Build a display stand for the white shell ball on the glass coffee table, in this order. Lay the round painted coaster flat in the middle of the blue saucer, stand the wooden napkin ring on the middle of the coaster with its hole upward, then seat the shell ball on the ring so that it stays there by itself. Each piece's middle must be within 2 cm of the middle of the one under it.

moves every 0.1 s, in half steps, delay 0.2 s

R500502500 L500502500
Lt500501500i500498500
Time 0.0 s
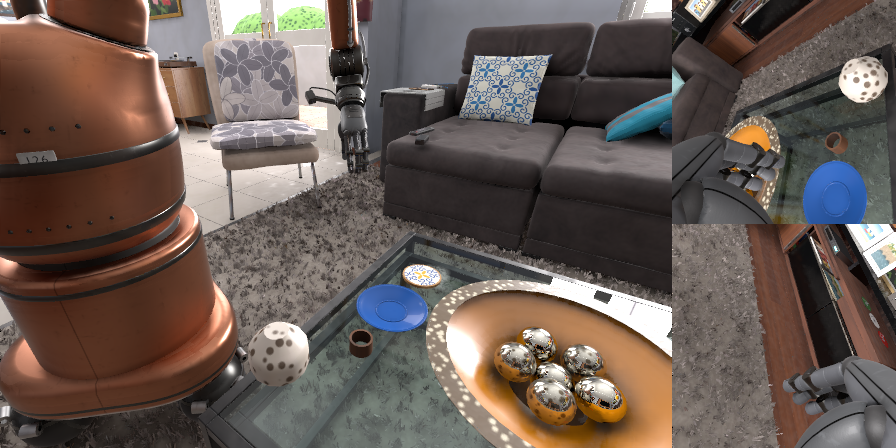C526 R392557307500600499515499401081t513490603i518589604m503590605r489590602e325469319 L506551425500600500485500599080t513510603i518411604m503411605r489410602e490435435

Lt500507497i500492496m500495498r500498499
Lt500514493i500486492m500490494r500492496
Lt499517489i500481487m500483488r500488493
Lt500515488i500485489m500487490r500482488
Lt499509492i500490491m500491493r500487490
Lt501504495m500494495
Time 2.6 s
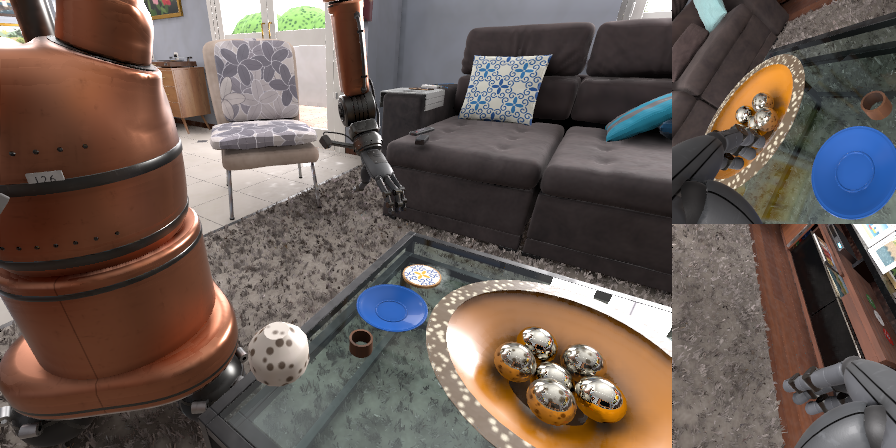C526 R392565307500600499515499401081t513490603i518589604m503590605r489590602e325477320 L521574417496600496448501586080t513531589i518390590m503389591r489389587e493456434

L556576470496460504500
L550580474498460502500e495570490
L544586477498460502500
L535592482498458504500
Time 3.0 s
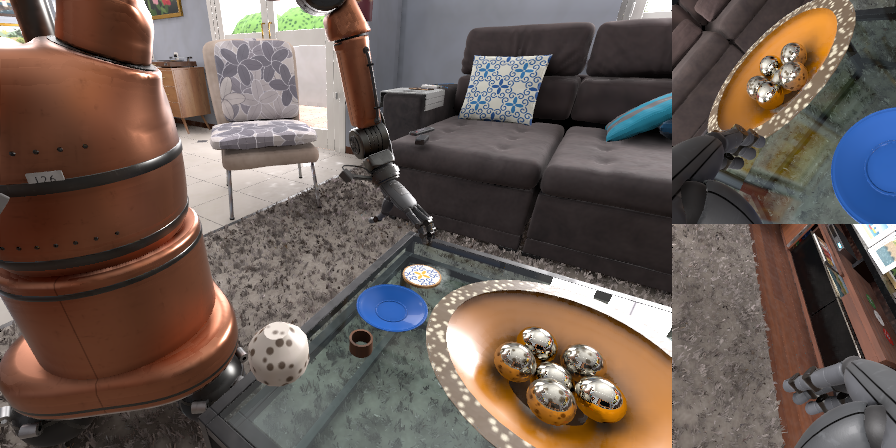C526 R392565307500600499515499401081t513490603i518589604m503590605r489590602e325477320 L534590410495600492425501567080t513531589i518390590m503389591r489389587e494473430

L527594488496458502500
L519594493496460502500
L510582497498466502500
L506566500500474502500
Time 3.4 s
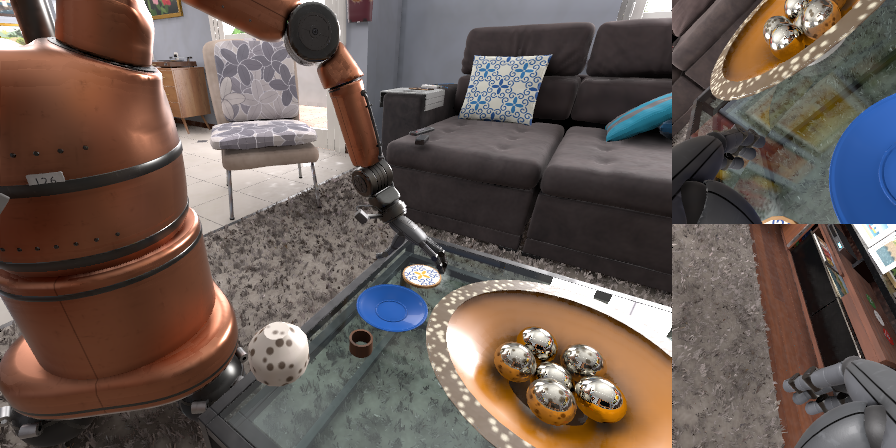C526 R392565307500600499515499401081t513490603i518589604m503590605r489590602e325477320 L540608406495599488409501541080t513531589i518390590m503389591r489389587e489494426

L504540502500486500500
L506520502
hold
hold
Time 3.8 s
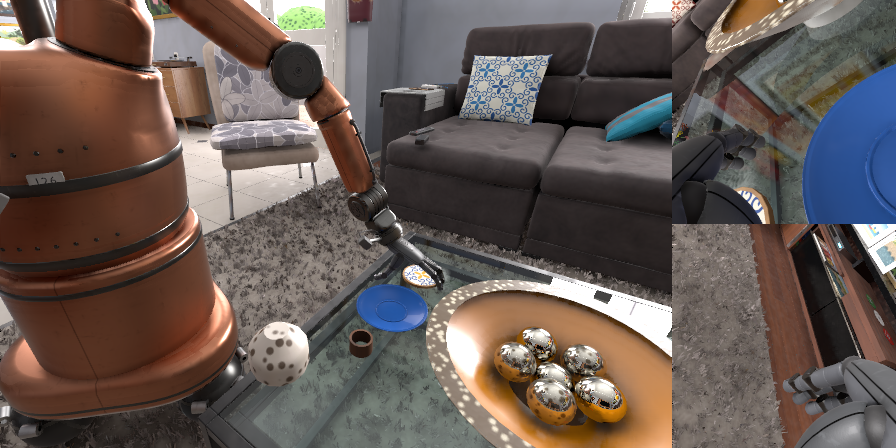C526 R392565307500600499515499401081t513490603i518589604m503590605r489590602e325477319 L540619406496599487403500525080t513531589i518390590m503389591r489389587e481509422

L510518501
L512530505
L510536507
L508530501e451554478
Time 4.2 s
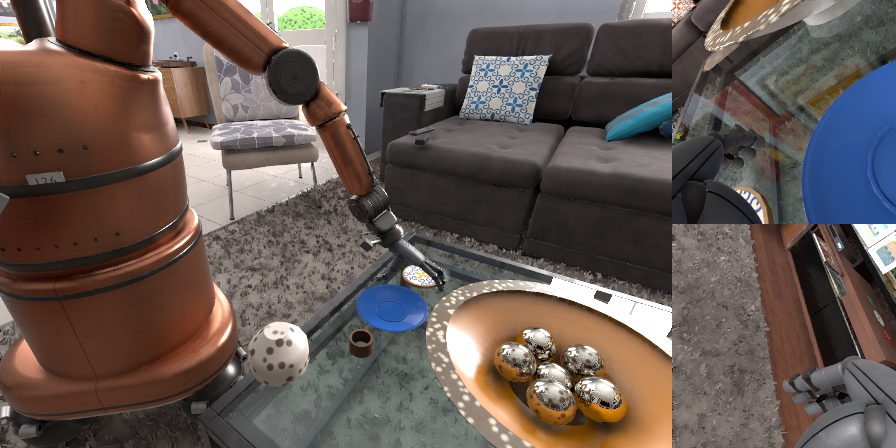C526 R392565307500600499515499401081t513490603i518589604m503590605r489590602e325477319 L541621406496599487403500526080t513531589i518390590m503389591r489389587e479512421

L506520494e469532488
hold
hold
hold
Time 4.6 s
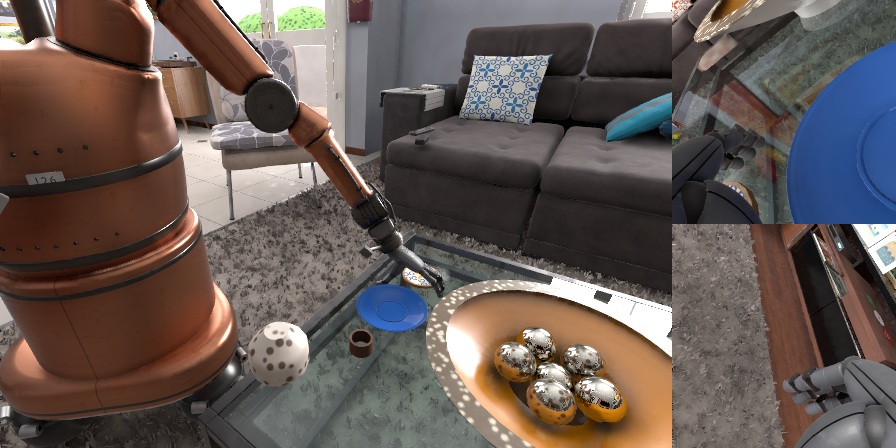C526 R392565307500600499515499401081t513490603i518589604m503590605r489590602e325477320 L541624405496599487403500526080t513531589i518390590m503389591r489389587e469523417

L510510503500496504500
L512508505501492508500
L510508507501490510500
L507510511501490508500
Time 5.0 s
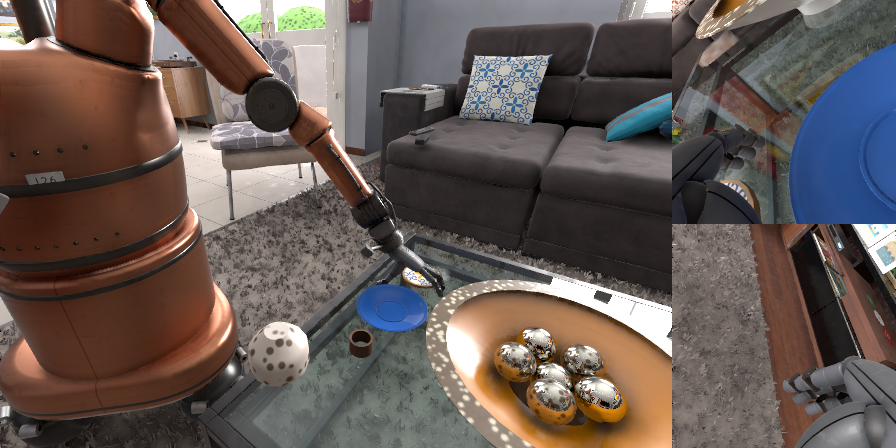C526 R392565307500600499515499401081t513490603i518589604m503590605r489590602e325477320 L541624406495599487403498524080t513531589i518390590m503389590r489389587e470523417

L503510514502490506500
L499510514502492502500m499502502
L497508516500492502500m498503502e536458527
L493506516500490502500m498504503e532458526
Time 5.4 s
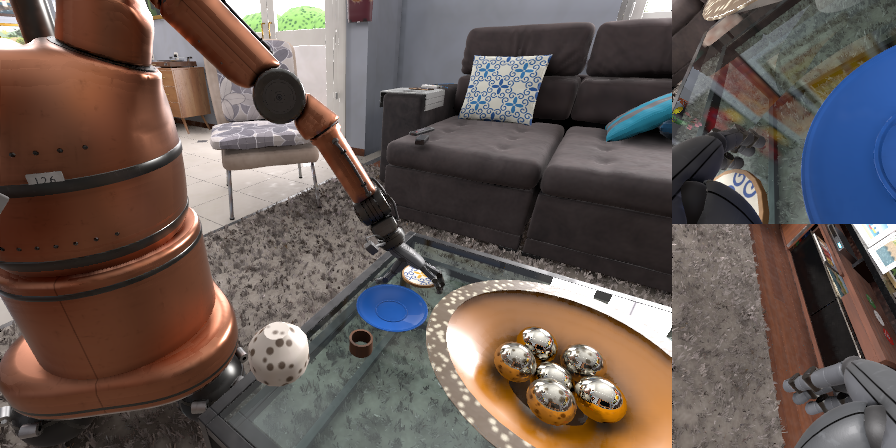C526 R392565307500600499515499401081t513490603i518589604m503590605r489590602e325477320 L541623408492599488402494517080t513531589i518390590m504387589r489389587e473519418

L488506521500488502500e530458524
L484506525500486502500m499504502e529458516
L482508531500484502500
L482508531500482502500
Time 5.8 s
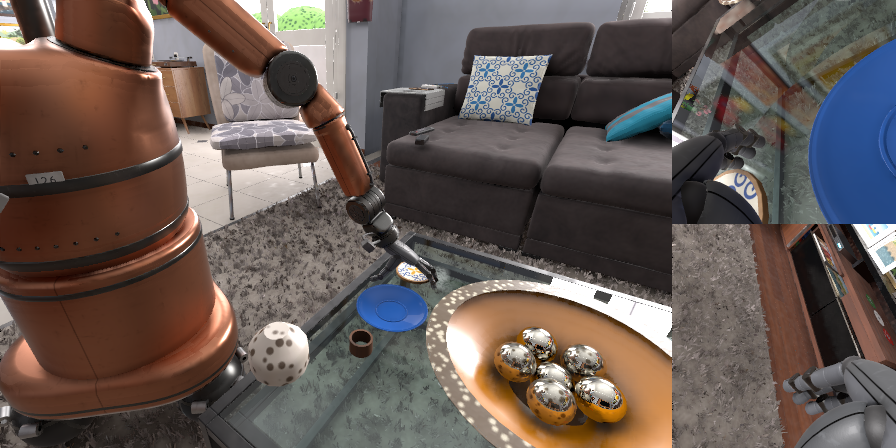C526 R392565307500600499515499401081t513490603i518589604m503590605r489590602e325477320 L538623412493599486401494509080t513531589i518390590m504388590r489389587e478513423

L484508527
L486508523m498503502
L491510517
L493512512
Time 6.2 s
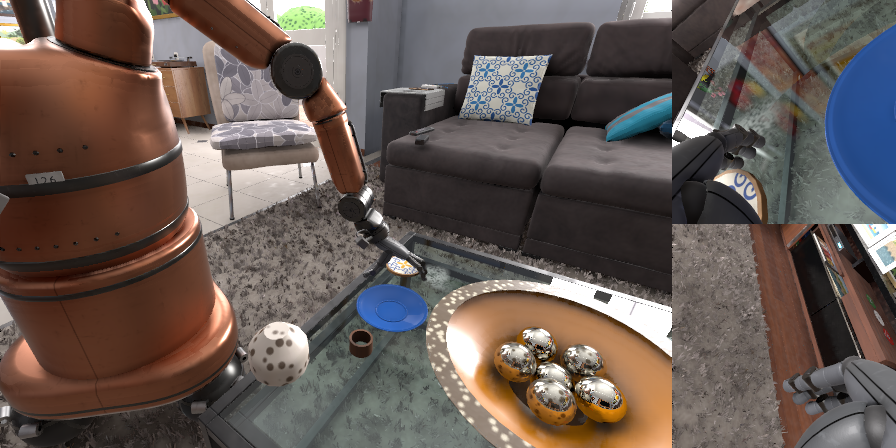C526 R392565307500600499515499401081t513490603i518589604m503590605r489590602e325477320 L534623417494599486400494500080t513531589i518390590m504389590r489389587e481509424

R500502500 Lm498504503
L498512502
Lm497505503
L500512500500498504500
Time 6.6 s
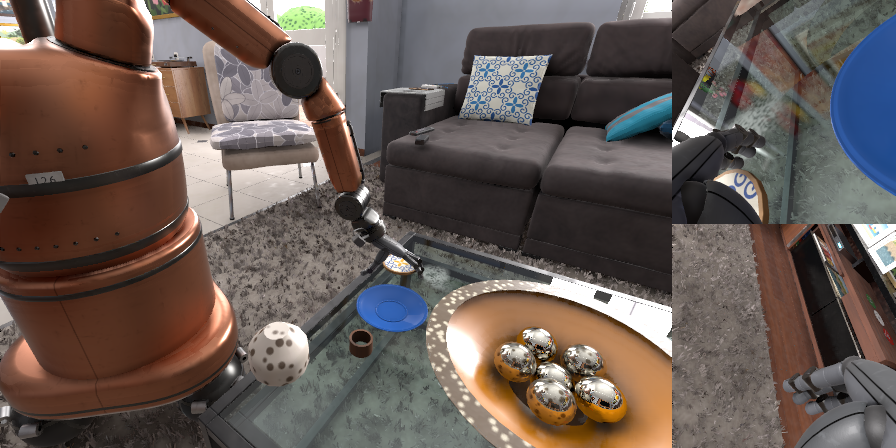C526 R392565307500600499515499401081t513490603i518589604m503590605r489590602e325477320 L533623419494599486400494500080t513531589i518390590m504388590r489389587e481509425

Lm497505504
Lm496505504
L498508500
L498498498
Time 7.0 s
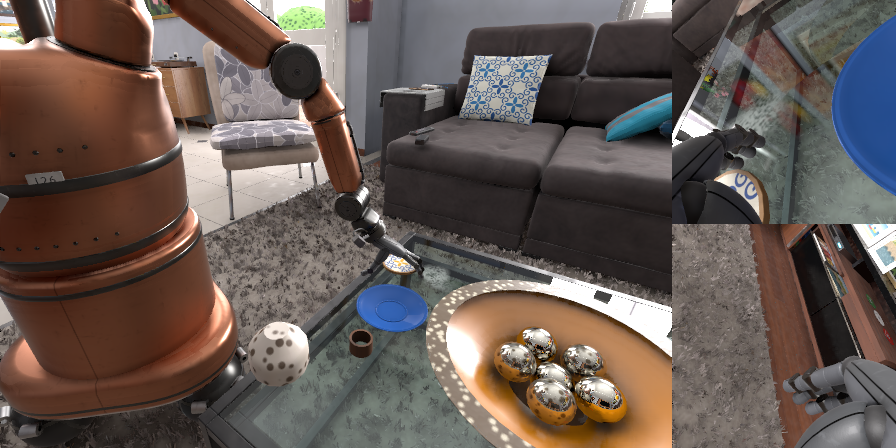C526 R392565307500600499515499401081t513490603i518589604m503590605r489590602e325477320 L533623419495599486400495500080t513531589i518390590m504389590r489389587e481509425

L502486498
L511484509502494502500
L520490524506486498500m501499499
L525502538510478497500m502497498
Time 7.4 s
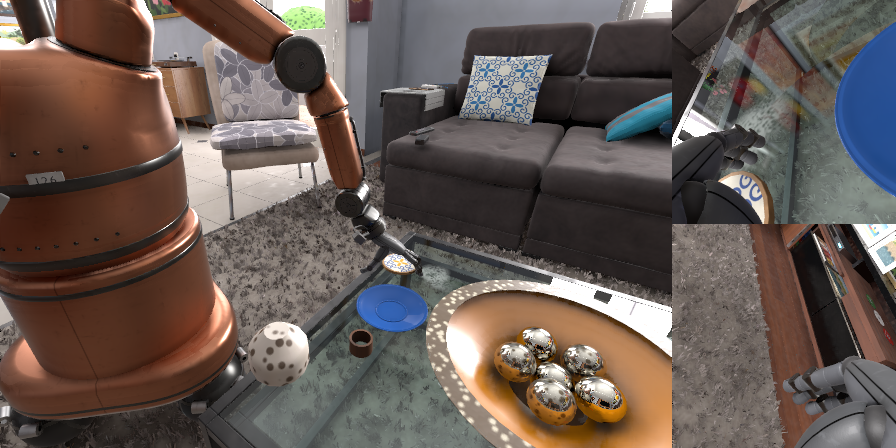C526 R392565307500600499515499401081t513490603i518589604m503590605r489590602e325477319 L533621420494599486400493499080t513531589i518390590m501393593r489389587e483506425

L529508546514472497500m502497497
L525512544516468497500
L523514536516470495500m501499499
L517522521510480497500
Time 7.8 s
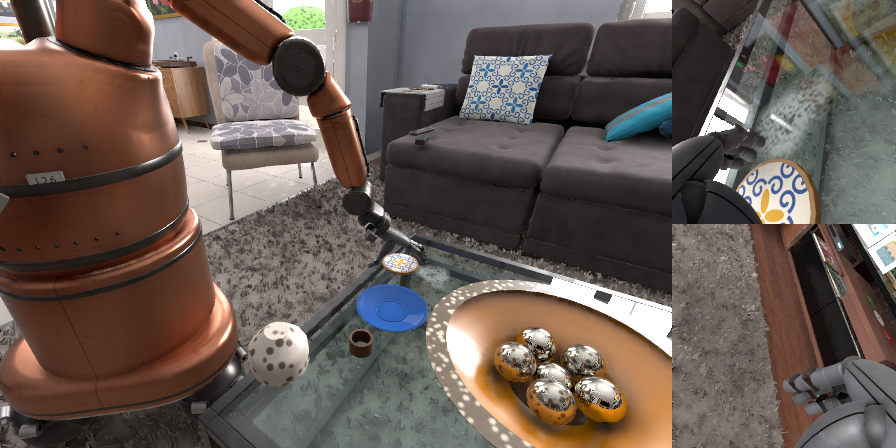C526 R392565307500600499515499401081t513490603i518589604m503590605r489590602e325477320 L538620428497600494402496481080t513531589i518390590m503390591r489389587e483506421

L509526509504492498500
L504526504
L504522502
L504516502
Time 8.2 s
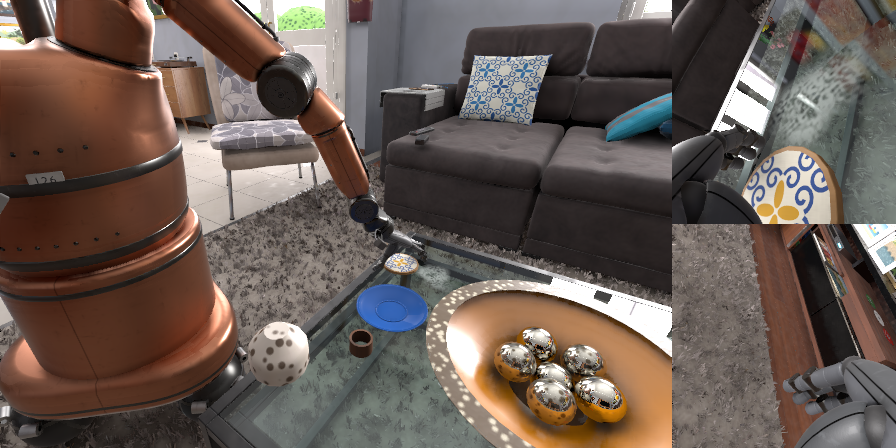C526 R392565307500600499515499401081t513490603i518589604m503590605r489590602e325477320 L540624432500600500405499469080t513531589i518390590m503390591r489389587e478514416

L502514500
L502514500
Lt499500501m500501502
hold
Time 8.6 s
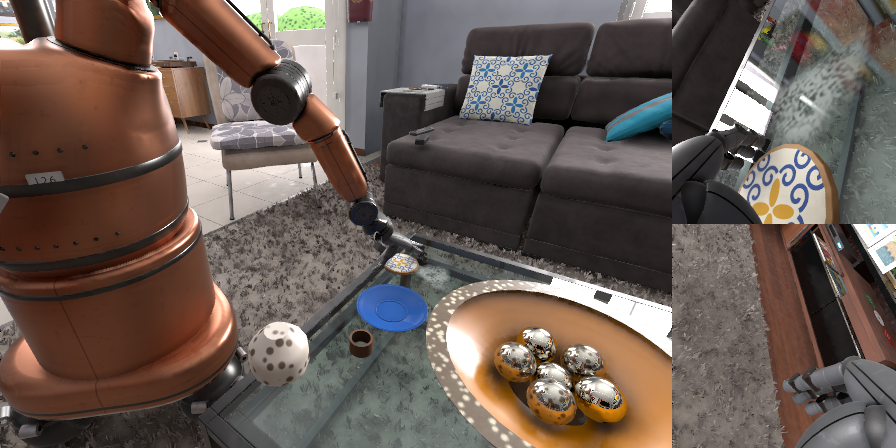C526 R392565307500600499515499401081t513490603i518589604m503590605r489590602e325477320 L541625432501600500405501469080t513531588i518390590m503388589r489389587e475517416

L500512500m500502503
L490508499t498499500
L476502496t499499500m500503502
L461502487m500504502
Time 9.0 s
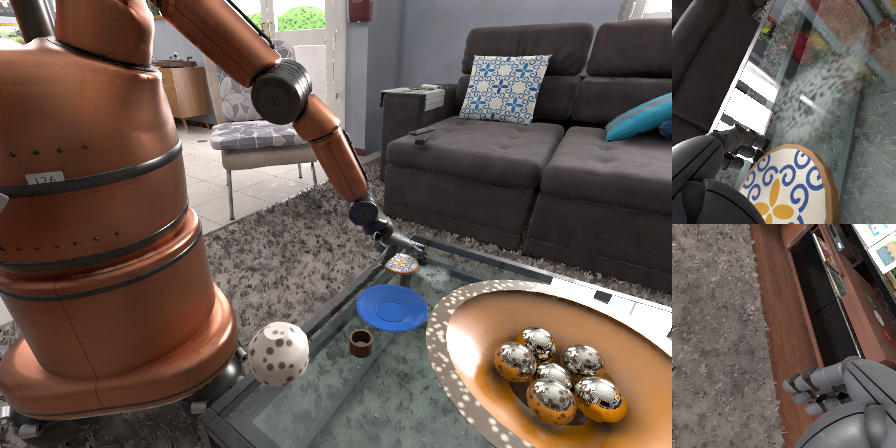C526 R392565307500600499515499401081t513490603i518589604m503590605r489590602e325477320 L540624432501600500405501469080t513532589i518390590m503387590r489389587e476517416

L451504482
L447504480t501500500
L449504482
L459504487m500501500
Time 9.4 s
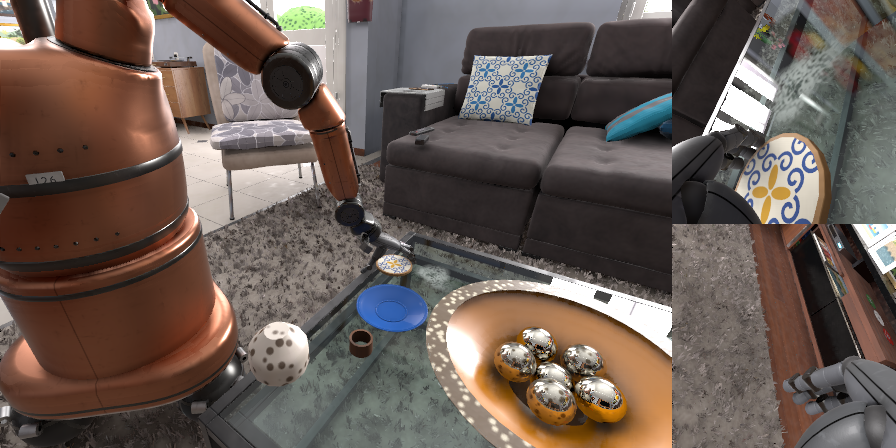C526 R392565307500600499515499401081t513490603i518589604m503590605r489590602e325477320 L531624430500600500405500469080t512531589i518390590m504390591r489389587e481510413

L473502492
L490492495
L504480500500502502500m500499500
L508466507500514504500m500499499
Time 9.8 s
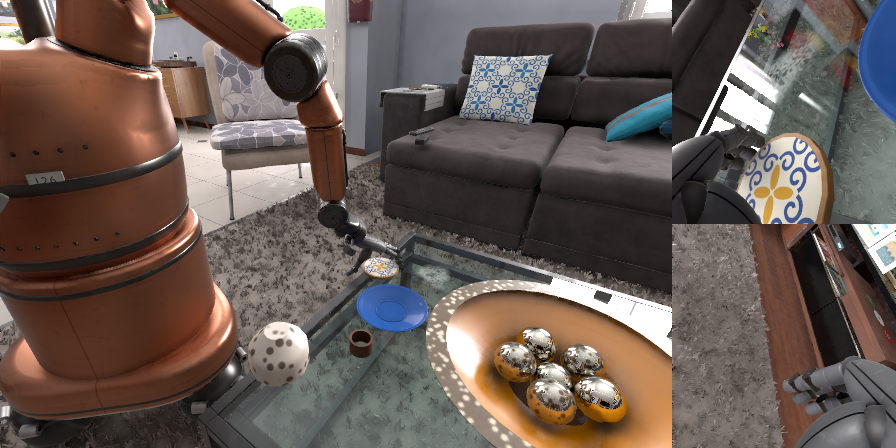C526 R392565307500600499515499401081t513490603i518589604m503590605r489590602e325477320 L523623427500600500405500469080t513531589i518390590m504391592r489389587e483507409

L507460511500528506500
L507464513497534508500
L505474512497534510500
L503486508500520506500
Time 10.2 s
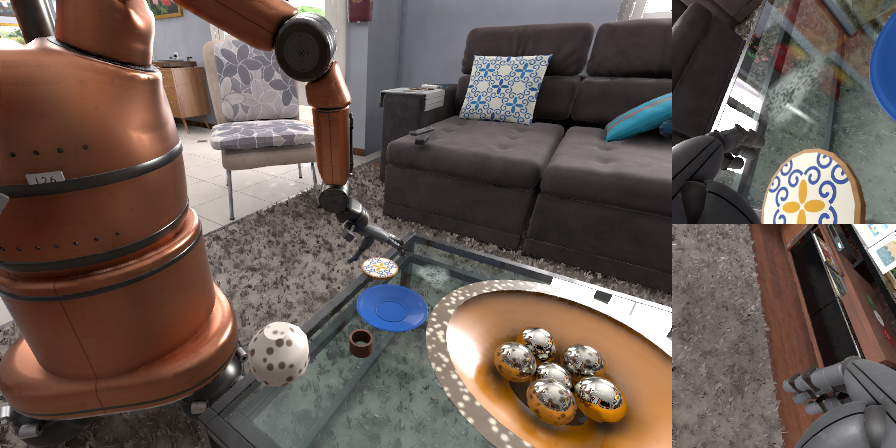C526 R392565307500600499515499401081t513490603i518589604m503590605r489590602e325477320 L524615428497600500402497483080t513531589i518390590m504390591r489389587e488498411

L502498504500508502500
hold
hold
hold
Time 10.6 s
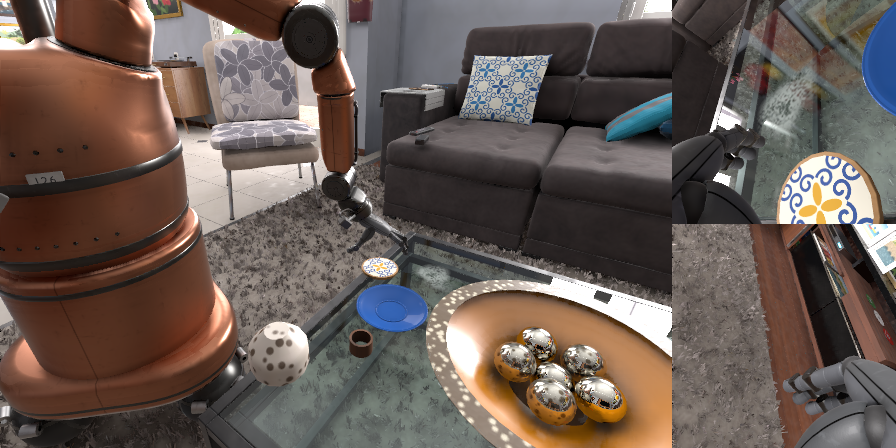C526 R392565307500600499515499401081t513490603i518589604m503590605r489590602e325477320 L525612430493600500400493496080t513531589i518390590m504390591r489389587e490494417

hold
L502504500
L502506500
hold
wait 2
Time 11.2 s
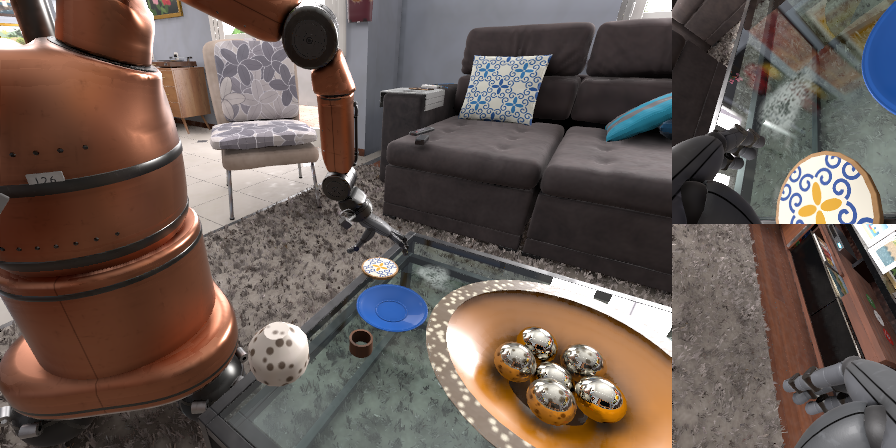C526 R392565307500600499515499401081t513490603i518589604m503590605r489590602e325477320 L525613430493600500400493496080t513531589i518390590m504390591r489389587e490494417

Li500501501m500501501
Lt500496504i498506505m499513505r500508505
Lt502491509i497513510m500550502r500536510
Lt501484512i496515510m501567482r501569491
Lt500483510i497516509m502555468r502566470
Lr503540462
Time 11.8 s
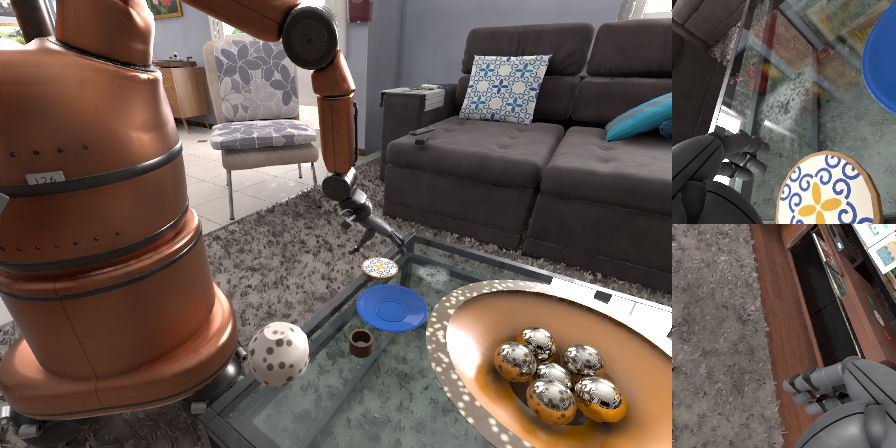C526 R392565307500600499515499401081t513490603i518589604m503590605r489590602e325477320 L525613430493600500400493495080t514525595i515398597m503422597r489411596e490494417

hold
Lt500498501m500502495
Lm500501497r500500495
Lt499500500r500500496
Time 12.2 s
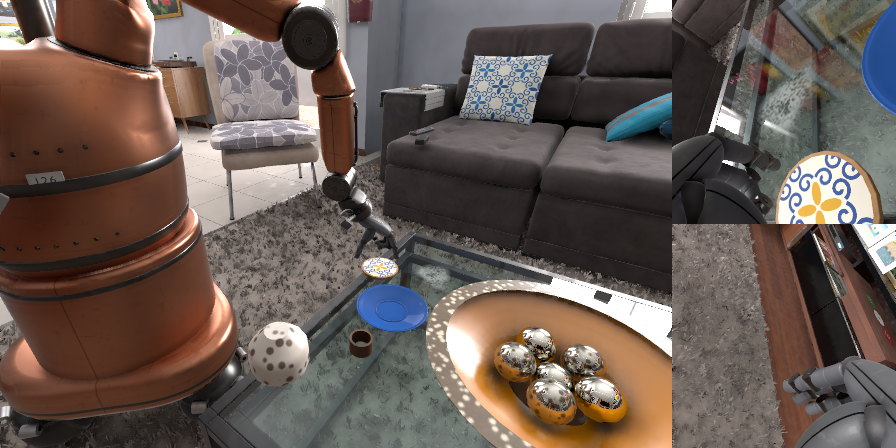C526 R392565307500600499515499401081t513490603i518589604m503590605r489590602e325477320 L525613430493600500400493495061t513511603i513411604m505462565r492466560e490494417

hold
Lr500500499
Lt500497501i500503501
L496506504499504492500
L491508509497510480500t500495501i499505501
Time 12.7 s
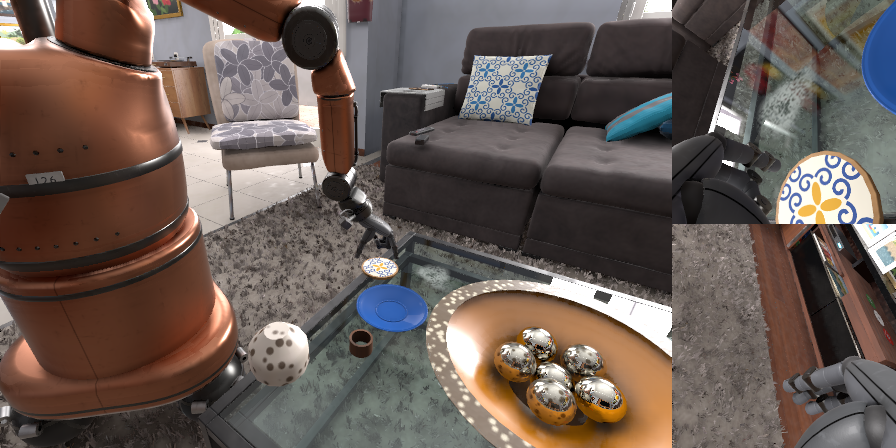C526 R392565307500600499515499401081t513490603i518589604m503590605r489590602e325477320 L525613430493600500400493495061t512510603i513411604m505463563r492466555e490494417

L489512511498514476500
L491514511498514476500t500495500i499505500
L493516512498514474500t500495501i500506501
L491518511498512474500t500498500i500502499
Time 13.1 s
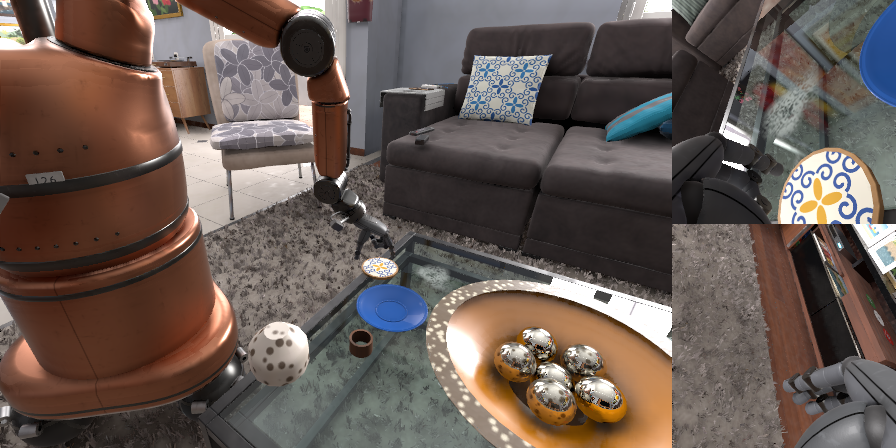C526 R392565307500600499515499401081t513490603i518589604m503590605r489590602e325477320 L524614431504600498400504502053t513506604i512416605m505463562r492466556e488498419

L492520505498512476500t500497498i500502498
L492522499496514476500t500496501i500503501m500500499r500500499
L494524500496514474500t500500499i500500499m501500500r499500500
L496526500498514474500t500498496i500503494r499500500
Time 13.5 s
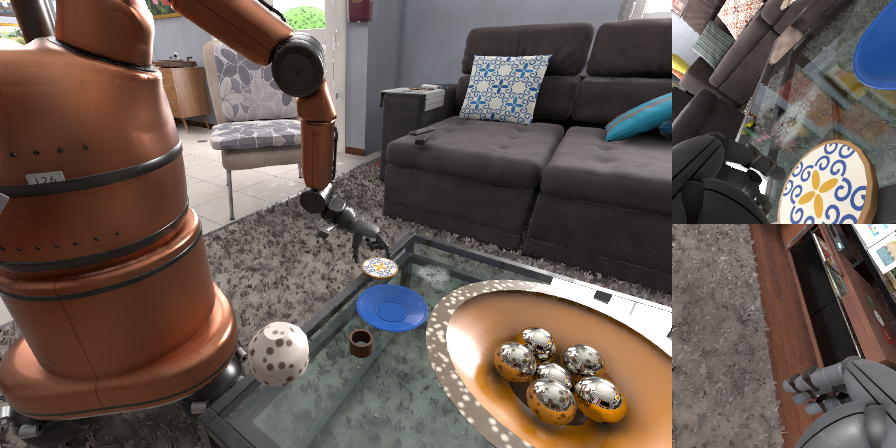C526 R392565307500600499515499401081t513490603i518589604m503590605r489590602e325477320 L522617433522597496403523511047t513501604i512421604m505463562r492466556e482507423

L496528498498514476500t500498493r500500501
L498528496498512476500t500497494i500502494r501500500
L512522497499506484500t500496494i500503494m499500500
L527512494t500495494i500504494
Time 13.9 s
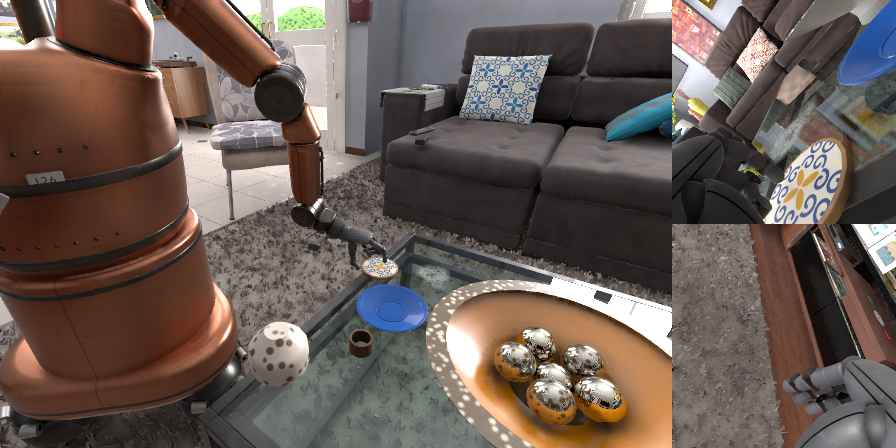C526 R392565307500600499515499401081t513490603i518589604m503590605r489590602e325477320 L522621432539591490411540521041t513498601i512425600m506463562r491466555e472519426

L524502496t500495494i500505495
L514494497t500496495i501505497
L508486499t500496497i501504498
L506478500t500499500i500501500
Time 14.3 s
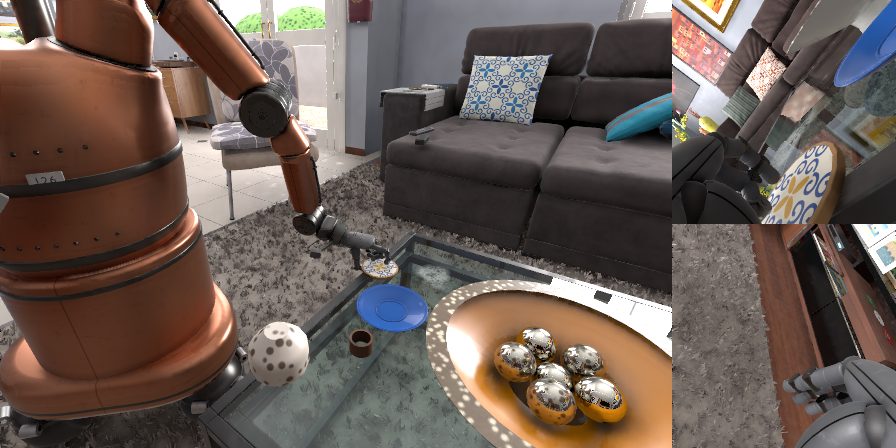C526 R392565307500600499515499401081t513490603i518589604m503590605r489590602e325477320 L525623430545588488415547523033t513493593i512429593m505463562r492466555e465525427

L508474499498502500500t500496499i500503499m500500498r500500499
L510472499t500494499i500505499m501500497r500500497
L512472499500500500500t501492498i501507498
L514474497t501495499i501504499m500500497
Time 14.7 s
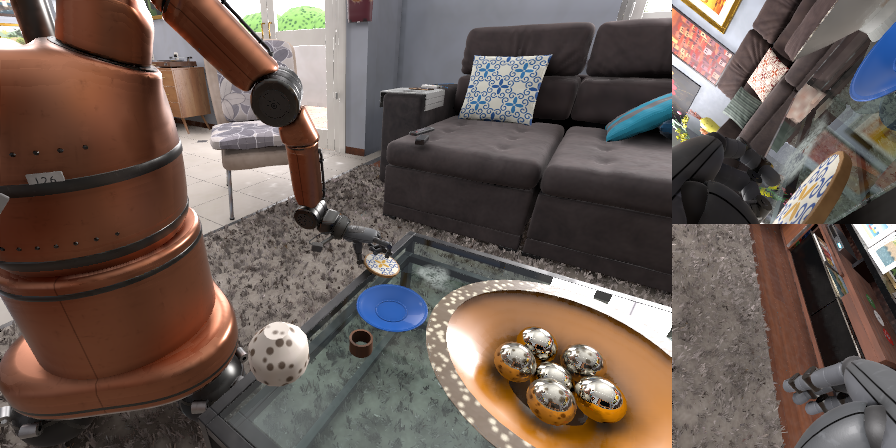C526 R392565307500600499515499401081t513490603i518589604m503590605r489590602e325477320 L526617430545588488415547523029t513490591i513433591m505463562r492466555e472519426

L516478495t501495499i501504499m500500497r500500498
L518484495t500498500i500502501r500500498
L516488497t500496500i500503500m500500497r500500498
L516492497i500503500r500500498
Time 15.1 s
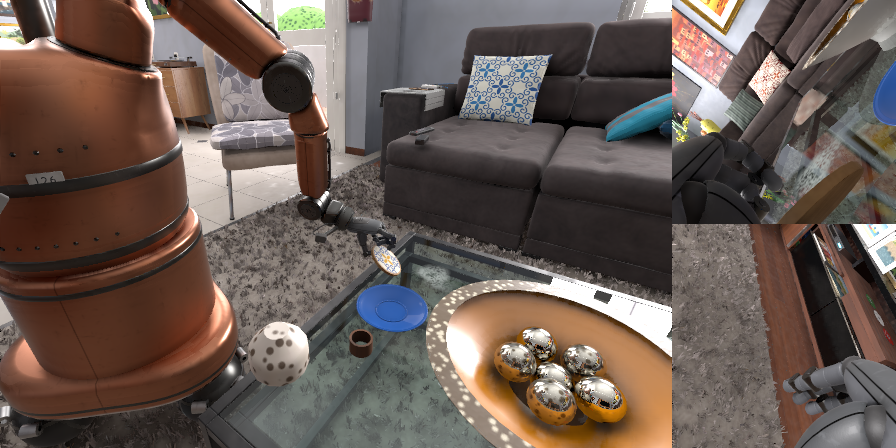C526 R392565307500600499515499401081t513490603i518589604m503590605r489590602e325477320 L529611429545588488415547523018t514482590i514439590m505463558r492466552e478512425

L514498497t501495499i501504499m500500498r500500498
L512500497t501499501i500502502m500500505r500500504
Lt501498501i500503502m500500507r500500506
Lt500498501
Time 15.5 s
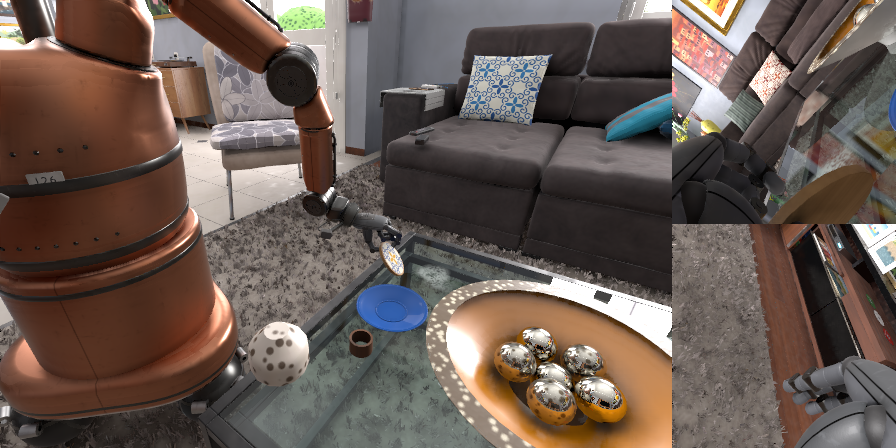C526 R392565307500600499515499401081t513490603i518589604m503590605r489590602e325477320 L532608429545588488415547523012t514478590i515443590m505463555r492466550e480510424

Lt500499500i500501500m500500503
L502504502t500497498i501504498m500500499r500500499
Lt500497500i501505500m500500501r499500500
Lt500497500
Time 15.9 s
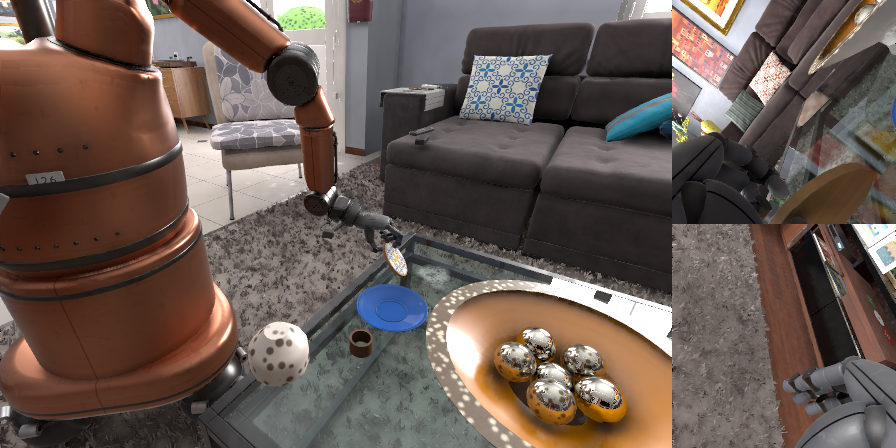C526 R392565307500600499515499401081t513490603i518589604m503590605r489590602e325477320 L533608428545588488415547523009t514476591i515445592m505463562r492466555e480510424

Lt500497501i500504501m500500501r500500501
Li500505500
Lt500498500i500505500
Lt500497500i501505500
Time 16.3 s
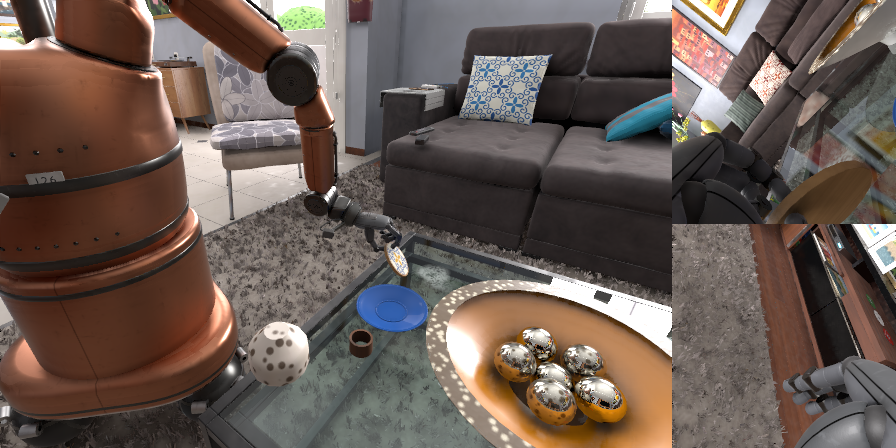C526 R392565307500600499515499401081t513490603i518589604m503590605r489590602e325477320 L533608428545588488415547523004t514473590i515450592m505463562r491466555e480510424

Lt500501500i500501500
Lt500498498i500502498r500500499
Lt501495497i501504497m500500497r500500497
Lt501493496i501505496
